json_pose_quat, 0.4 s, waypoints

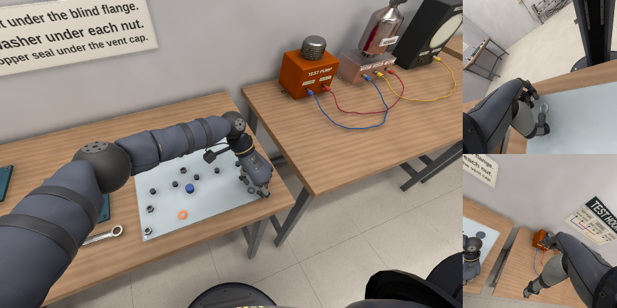R 479 -293 509, 0 0 -100, 100 0 0, 96, tips 15 -12 123, 21 106 124, 4 106 125, -13 107 122, -28 104 102. L 428 -133 8, 0 0 -100, 81 58 0, 19, tips 17 -23 106, 17 -71 108, 6 -43 74, -10 -40 66, -22 -40 60. Camera 124 -13 602, 60 -10 -79, -17 -99 0
{"right": {"position": [0.479, -0.293, 0.509], "rotation": [0.000, -0.707, -0.707, 0.000], "gripper": 0.096, "thumb": [0.015, -0.012, 0.123], "index": [0.021, 0.106, 0.124], "middle": [0.004, 0.106, 0.125], "ring": [-0.013, 0.107, 0.122], "little": [-0.028, 0.104, 0.102]}, "left": {"position": [0.428, -0.133, 0.008], "rotation": [0.000, -0.456, -0.890, 0.001], "gripper": 0.019, "thumb": [0.017, -0.023, 0.106], "index": [0.017, -0.071, 0.108], "middle": [0.006, -0.043, 0.074], "ring": [-0.010, -0.040, 0.066], "little": [-0.022, -0.040, 0.060]}}

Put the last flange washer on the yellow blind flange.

{"right": {"position": [0.479, -0.292, 0.509], "rotation": [0.000, -0.708, -0.707, 0.000]}, "left": {"position": [0.429, -0.133, -0.003], "rotation": [0.000, -0.456, -0.890, 0.000], "middle": [0.006, -0.043, 0.073], "ring": [-0.010, -0.040, 0.065], "little": [-0.021, -0.040, 0.060]}}
